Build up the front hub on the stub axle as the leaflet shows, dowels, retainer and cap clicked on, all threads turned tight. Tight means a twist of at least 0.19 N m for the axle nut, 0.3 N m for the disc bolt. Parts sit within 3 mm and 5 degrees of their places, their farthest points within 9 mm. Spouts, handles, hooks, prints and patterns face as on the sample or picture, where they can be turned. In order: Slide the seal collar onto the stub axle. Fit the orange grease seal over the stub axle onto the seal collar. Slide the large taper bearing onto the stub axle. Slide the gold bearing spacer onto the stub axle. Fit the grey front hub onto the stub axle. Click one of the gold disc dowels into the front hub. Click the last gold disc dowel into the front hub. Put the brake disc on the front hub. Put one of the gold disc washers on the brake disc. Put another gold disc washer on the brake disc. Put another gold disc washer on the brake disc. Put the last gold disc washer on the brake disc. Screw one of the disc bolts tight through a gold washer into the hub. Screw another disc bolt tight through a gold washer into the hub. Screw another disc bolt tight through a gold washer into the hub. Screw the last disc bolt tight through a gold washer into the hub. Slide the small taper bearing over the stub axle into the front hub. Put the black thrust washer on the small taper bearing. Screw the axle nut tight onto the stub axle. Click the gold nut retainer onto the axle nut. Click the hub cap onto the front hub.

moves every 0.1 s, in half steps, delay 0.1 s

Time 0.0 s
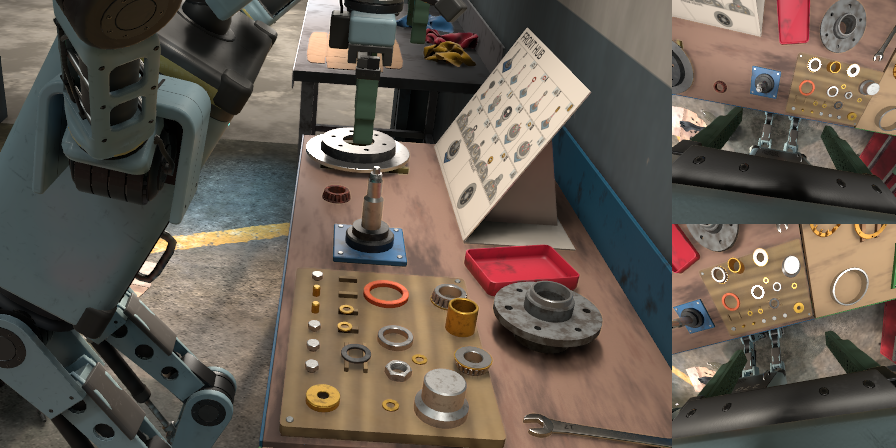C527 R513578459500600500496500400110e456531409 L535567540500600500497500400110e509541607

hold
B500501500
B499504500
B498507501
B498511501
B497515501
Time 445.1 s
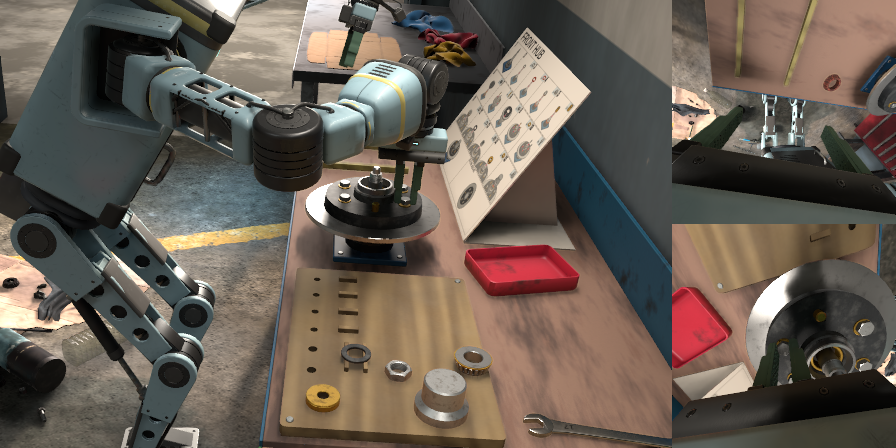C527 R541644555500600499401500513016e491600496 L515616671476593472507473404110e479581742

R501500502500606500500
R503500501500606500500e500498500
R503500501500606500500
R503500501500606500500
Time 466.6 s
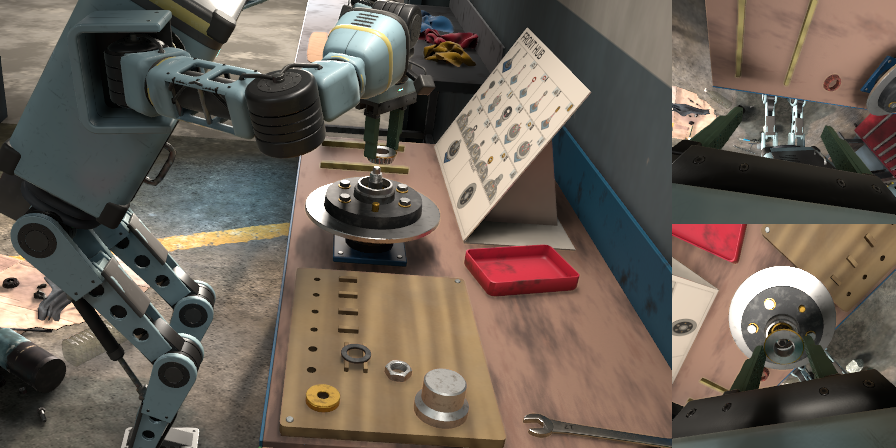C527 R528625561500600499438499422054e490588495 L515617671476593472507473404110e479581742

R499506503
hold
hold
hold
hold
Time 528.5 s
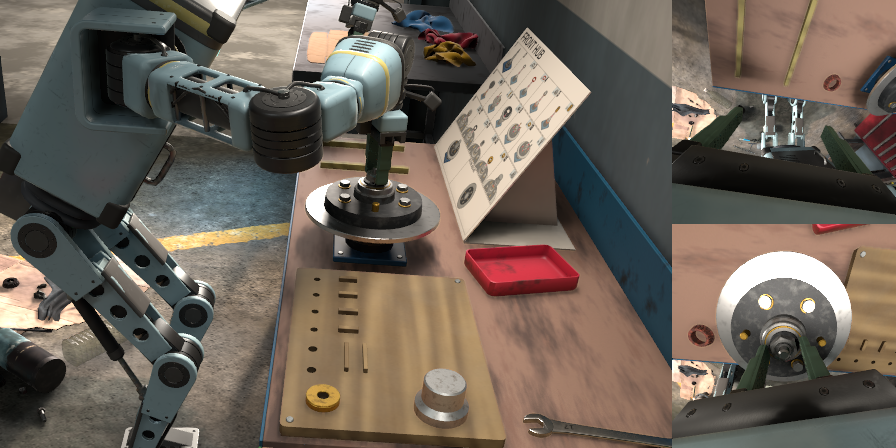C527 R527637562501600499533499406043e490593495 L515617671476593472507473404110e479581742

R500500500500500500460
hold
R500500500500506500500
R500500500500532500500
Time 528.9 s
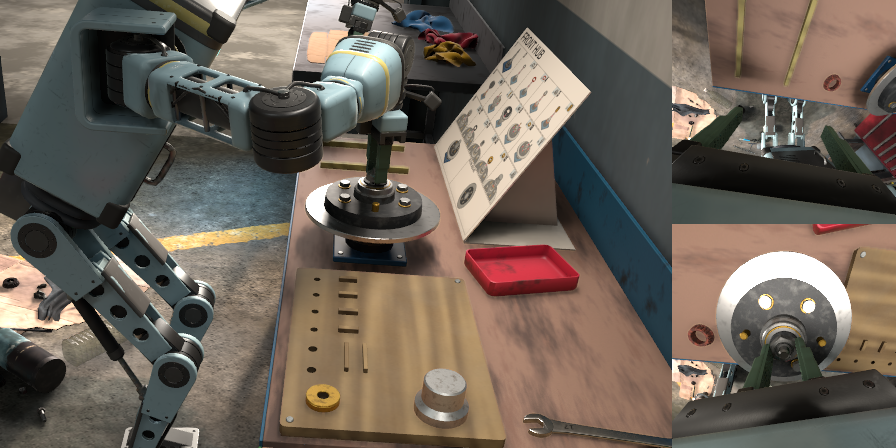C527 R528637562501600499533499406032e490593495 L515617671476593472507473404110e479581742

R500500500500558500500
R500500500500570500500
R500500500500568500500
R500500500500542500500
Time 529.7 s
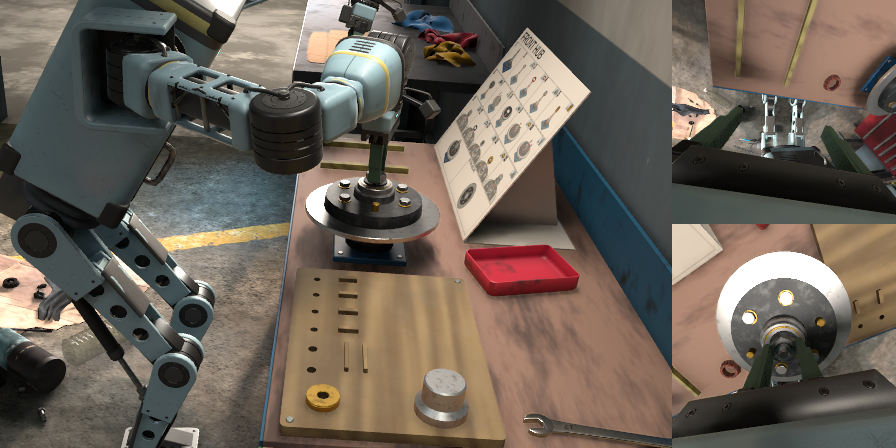C527 R528637562501600499478499402032e490594495 L515617671476593472507473404110e479581742

R500500500500580500500
R500500500500560500500
hold
hold
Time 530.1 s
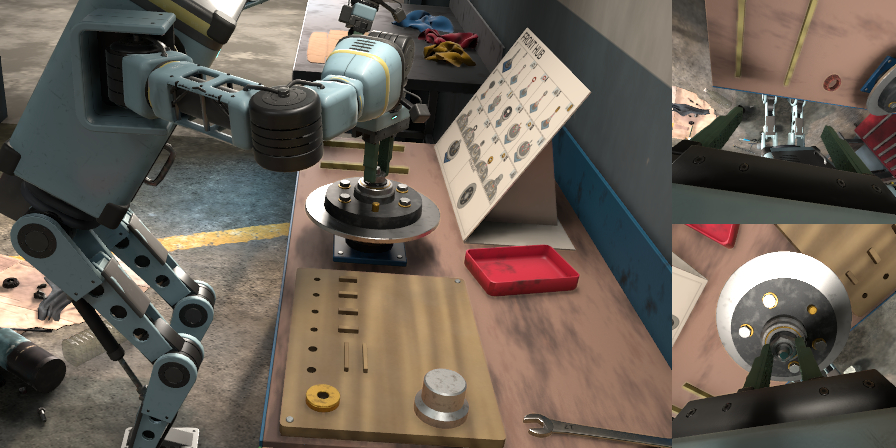C527 R527637562501600499442500418032e490593495 L515617671476593472507473404110e479582742

R500500500500500500500
R500500500500508500500
R500500500500544500500
R500500500500576500500
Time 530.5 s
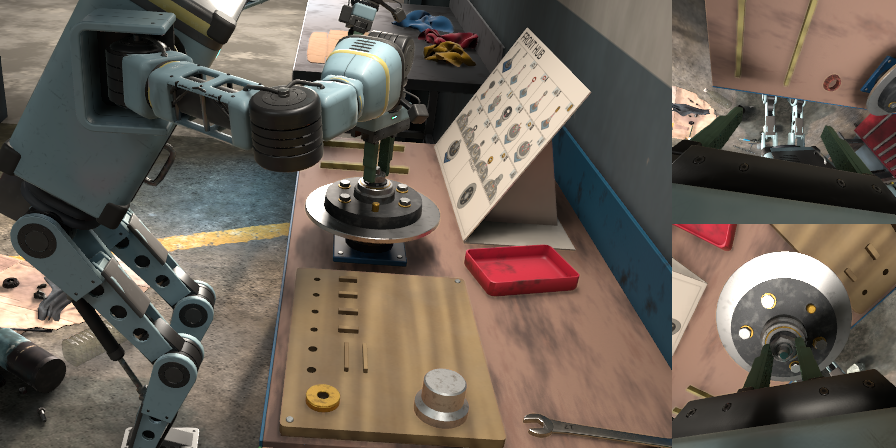C527 R527637562501600499437500423032e490593495 L515617671476593472507473404110e479582742

R500500500500558500500
R500500500500522500500
hold
hold
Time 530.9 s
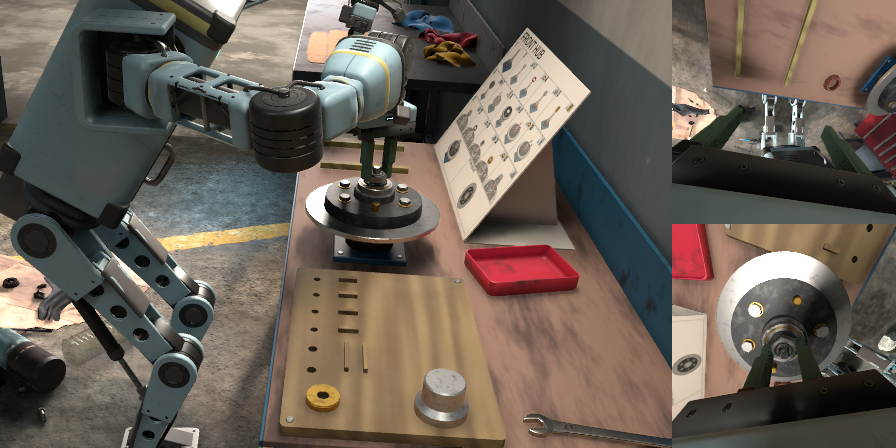C527 R527637562501600499415500448032e490593495 L515617671476593472507473404110e479582742

R500500500500544500500e501492502
R500500500500582500500
R500500500500560500500
hold
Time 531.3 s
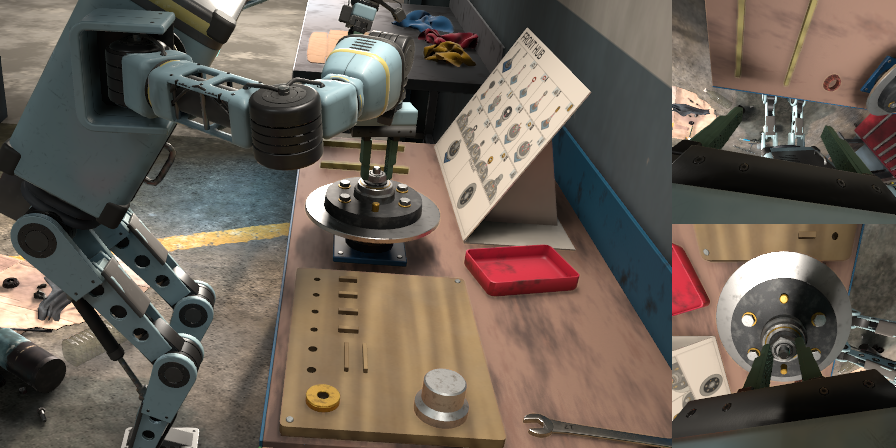C527 R527637562500600499402500481032e490592495 L515617671476593472507473404110e479581742

hold
R500500500500500500500
R500500500500508500500
R500500500500546500500
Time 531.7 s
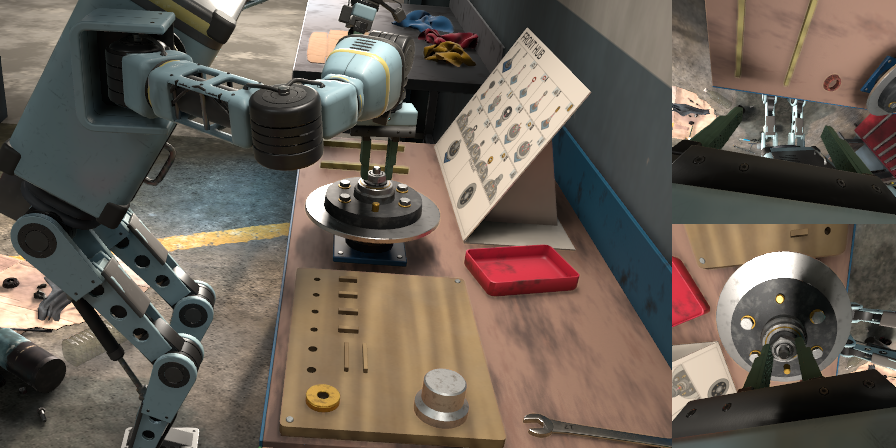C527 R527637562500600499401500486032e490592495 L515617671476593472507473404110e479581742

R500500500500576500500
R500500500500556500500
R500500500500522500500
hold
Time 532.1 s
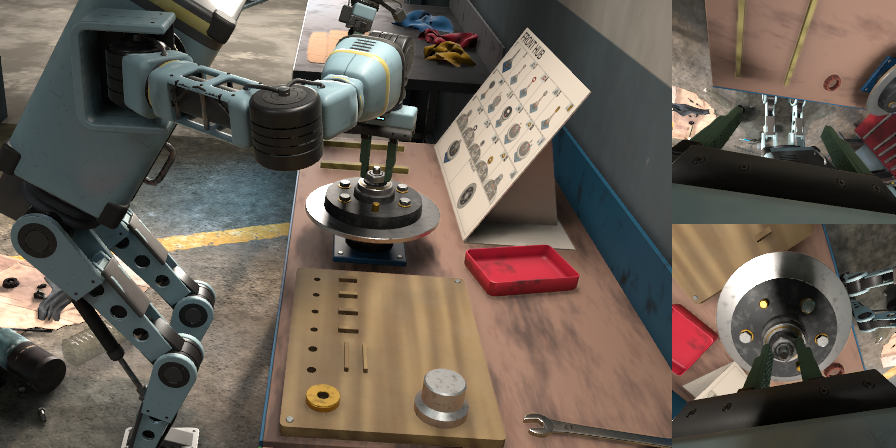C527 R527637562500600499403501524032e490592495 L515617671476593472507473404110e479581742

hold
R500500500500544500500e500494500
R500500500500582500500
R500500500500560500500
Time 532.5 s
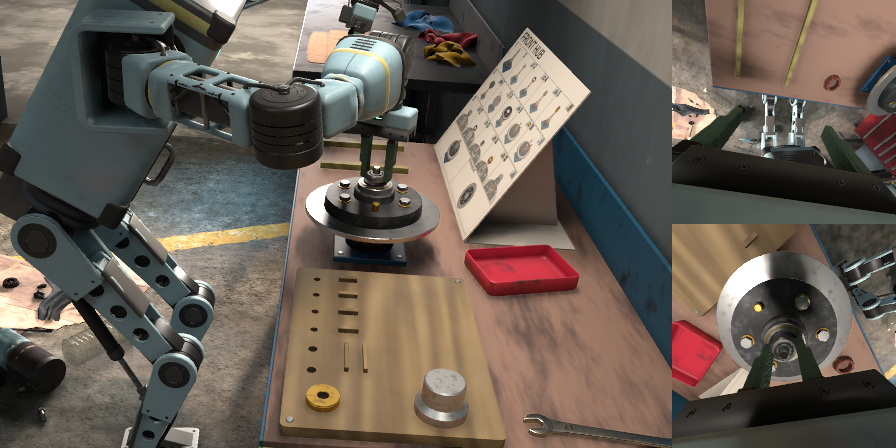C527 R527637562500600499411501546032e490592495 L515617671476593472507473404110e479582742

hold
R500500500500504500500
hold
R500500500500508500500
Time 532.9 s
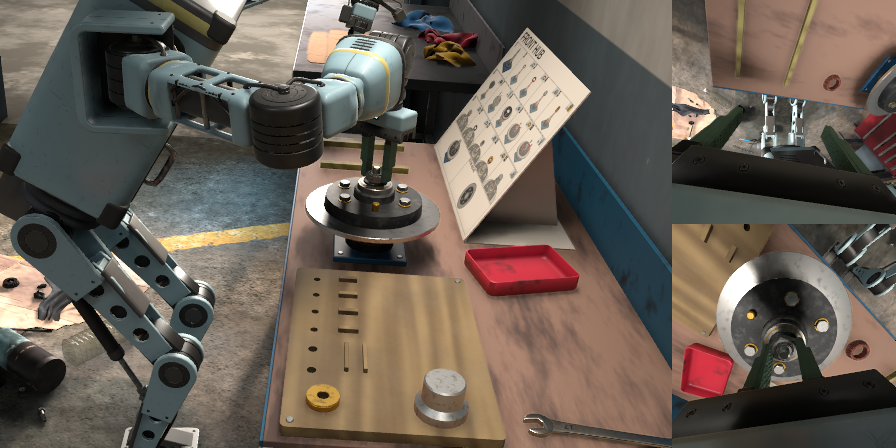C527 R527637562500600499420501560032e490592495 L515617671476593472507473404110e479582742

R500500500500536500500
R500500500500562500500
R500500500500548500500
hold
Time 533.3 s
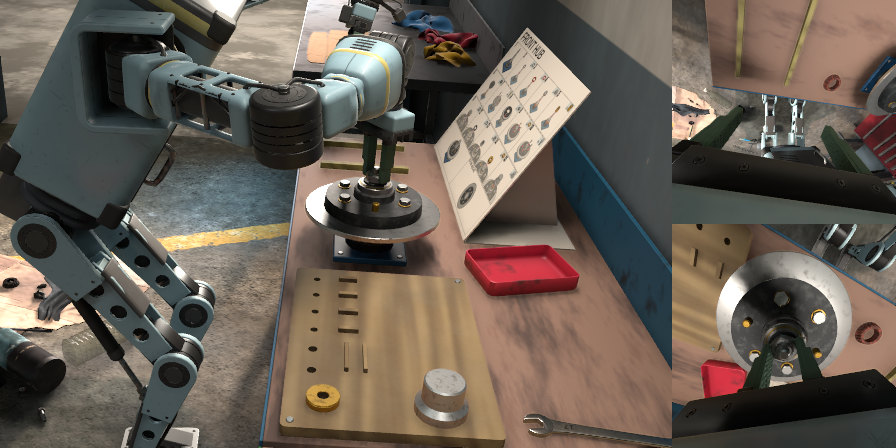C527 R527637562500600499438501579032e490592495 L515617671476593472507473404110e479582742

hold
hold
R500500500500510500514
hold
hold
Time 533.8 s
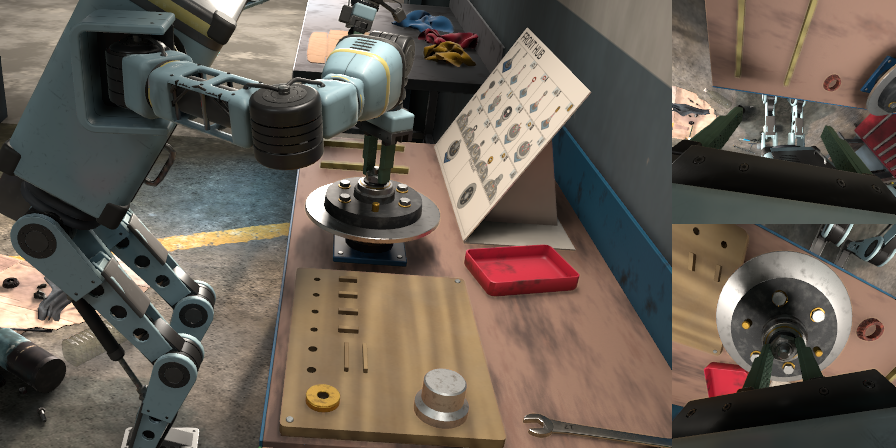C527 R527637562500600499441501580038e490592495 L515617671476593472507473404110e479582742

hold
hold
hold
R500476500500498500500e501484502
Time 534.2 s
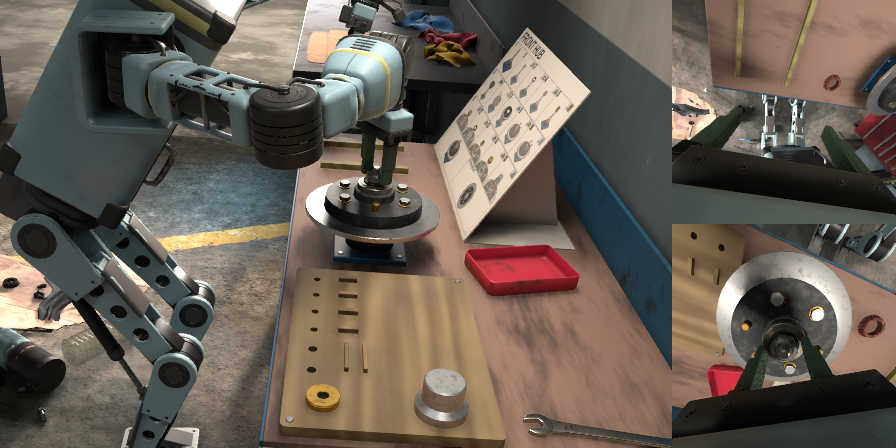C527 R527637562500600499443501582046e490592495 L515617671476593472507473404110e479582742

R500452494500496500513e498472501
R495452466500496500500
R488468432
R485494410502498499500
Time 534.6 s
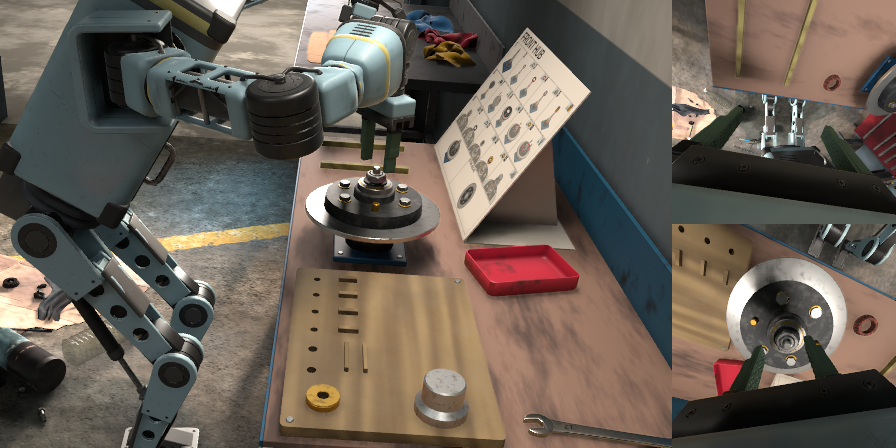C527 R527630559500600499442501581059e488588493 L515617671476593472507473404110e479581742

R483516398
R482528396
R483530398
R482530396
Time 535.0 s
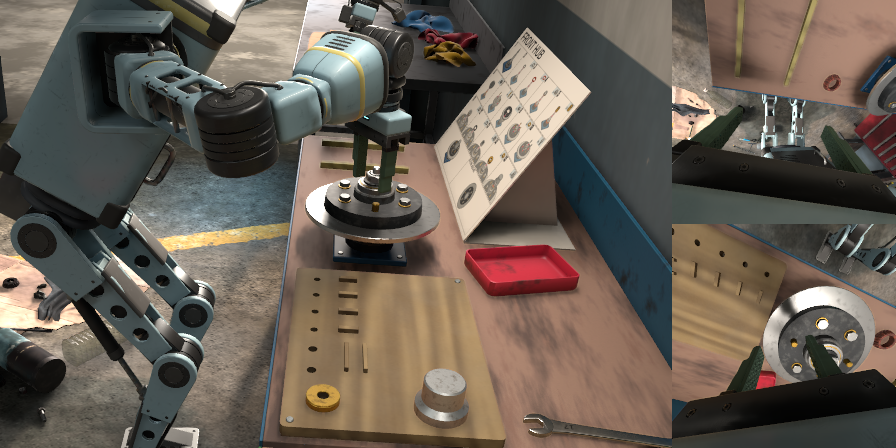C527 R524632538500600500441500581059e473591480 L515617671476593472507473404110e479582742

R482530396
R482530396
R482530396
R482528396
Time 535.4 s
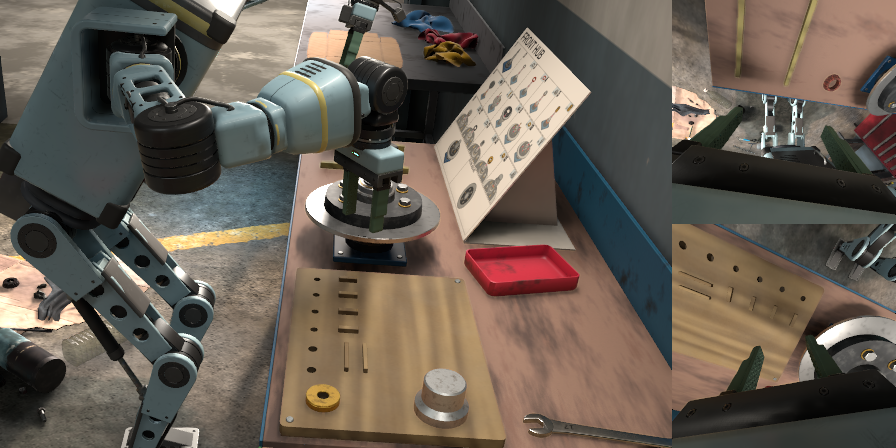C527 R520638515500600500441500581059e456594472 L515617671476593472507473404110e479581743

R482528396498500501500
R483530398
R483530398
R482528396
